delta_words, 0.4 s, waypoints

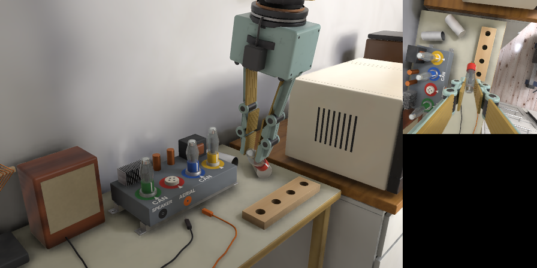R 101 296 666, -8 98 15, 73 16 -66, 22. Base. Camera 469, 0 38 93, 100 1 0

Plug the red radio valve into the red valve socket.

R left 90 up 3 away 26 tipnear 22 cw 6 tipleft 18 close 10 B500500500
